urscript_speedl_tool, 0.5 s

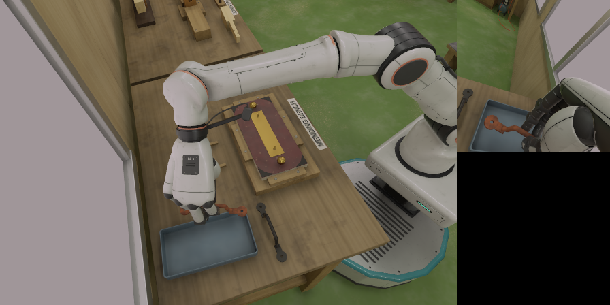R -95 608 274, 1 100 1, -10 1 -100, 4, tips 21 51 177, 34 76 178, 9 77 178, -14 60 80, -31 59 72. Base. Camera 754, -7 81 58, 100 8 0

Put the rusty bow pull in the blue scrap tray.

speedl(in_tool([-0.042, 0.100, 0.069, 0.02, 0.00, -0.25]), a=5)
rq_move(255)
set_thumb([0.000, 0.000, 0.000])
set_index([0.000, 0.000, 0.000])
set_middle([0.000, 0.000, 0.000])
set_ring([0.000, 0.000, 0.000])
set_little([0.000, 0.000, 0.000])
set_base([0.000, 0.000, 0.000])
